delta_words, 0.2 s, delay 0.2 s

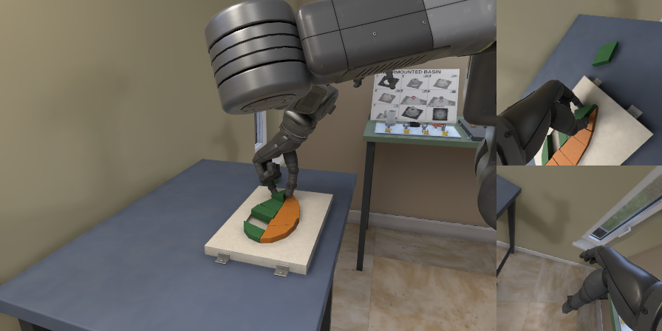R 400 132 1132, 0 100 0, -76 0 65, 96, tips 15 -12 123, 21 106 124, 4 106 125, -13 107 122, -28 104 102. L 59 302 691, 8 99 -13, 80 -15 -58, 11, tips 16 -26 124, 16 -61 126, 7 -45 63, -10 -42 56, -22 -42 51. Camera 1201, -1 33 94, 100 3 0

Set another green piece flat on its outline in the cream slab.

R right 0 L right 0 tipaway 0 open 8t500507500i499490499m500501504r500500503l500501503
